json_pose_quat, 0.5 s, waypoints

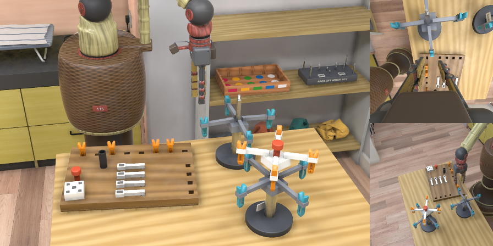R 572 379 271, 0 2 -100, 100 9 0, 39. Camera 1973 252 1059, -84 5 -54, 6 100 0
{"arm": {"position": [0.572, 0.379, 0.271], "rotation": [0.005, -0.674, -0.739, -0.007], "gripper": 0.039}}

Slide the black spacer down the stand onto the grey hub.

{"arm": {"position": [0.599, 0.191, 0.202], "rotation": [0.002, -0.693, -0.721, 0.000], "gripper": 0.040}}
